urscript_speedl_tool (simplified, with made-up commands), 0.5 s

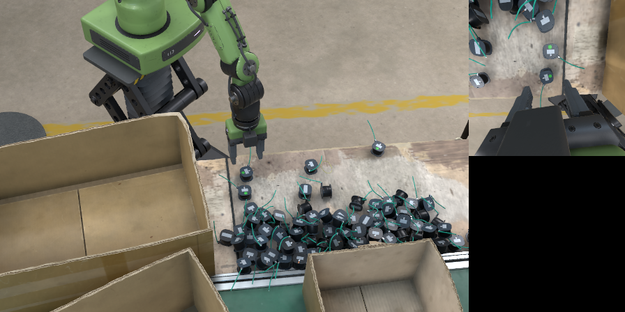R 25 1297 1051, 1 100 -5, -97 0 -25, 60. Camera 2148, 0 78 63, 100 0 0

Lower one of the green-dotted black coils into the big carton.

speedl(in_tool([-0.002, 0.001, 0.030, 0.00, 0.00, 0.00]), a=5)
rq_move(92)
